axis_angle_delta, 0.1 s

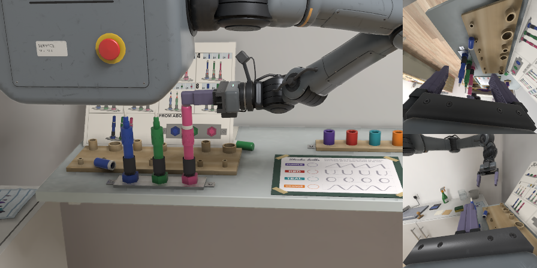R 363 -77 217, -3 100 -3, 100 3 0, 0. L 455 215 199, -27 -56 -79, 90 -43 0, 94. Base. Camera -1018 -364 621, 93 17 -33, 17 -98 -4

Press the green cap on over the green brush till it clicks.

right position: 0.5 -0.2 0.5; rotation: -0.80 0.15 -0.58 0.9
left position: 0.0 0.0 0.0
base: 0.0 0.0 0.0
